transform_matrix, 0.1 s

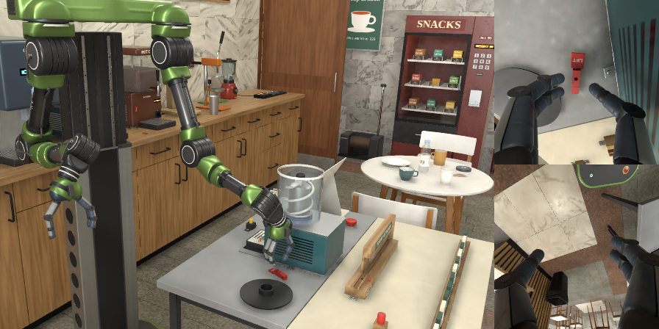R 268 -284 1032, 18 0 -98, 3 100 1, 100, tips 0 -59 145, 12 58 147, -12 58 146. L 549 329 824, -1 1 -100, 16 99 0, 36, tips 0 27 145, 12 -26 147, -12 -26 146. Base. Camera 1527 -826 1623, -68 68 -29, 70 71 3
right matrix: -0.984 0.030 0.178 0.268 0.031 1.000 0.001 -0.284 -0.178 0.007 -0.984 1.032; gripper: 0.100; thumb: 0.000 -0.059 0.145; index: 0.012 0.058 0.147; middle: -0.012 0.058 0.146
left matrix: -0.987 0.163 -0.006 0.549 0.163 0.987 0.006 0.329 0.006 0.005 -1.000 0.824; gripper: 0.036; thumb: 0.000 0.027 0.145; index: 0.012 -0.026 0.147; middle: -0.012 -0.026 0.146
base: 0.000 0.000 0.000

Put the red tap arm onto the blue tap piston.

right matrix: -0.983 0.030 0.179 0.269 0.031 1.000 0.000 -0.284 -0.179 0.006 -0.984 1.032
left matrix: -0.987 0.163 -0.002 0.550 0.163 0.987 0.003 0.329 0.003 0.003 -1.000 0.821; gripper: 0.035; thumb: 0.000 0.025 0.145; index: 0.012 -0.024 0.147; middle: -0.012 -0.024 0.146
